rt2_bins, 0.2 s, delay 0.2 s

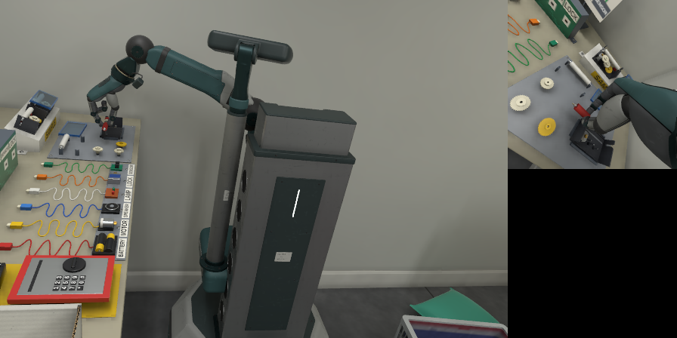R 131 516 844, 12 -12 -99, -3 99 -12, 2, tips 15 35 124, 16 58 126, 7 45 63. Base. Camera -1067 365 1290, 88 -23 -41, -18 -97 16

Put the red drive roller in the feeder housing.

0 128 128 128 128 128 128 255 128 128 128 128 128 128 128 128 128 139 128 128
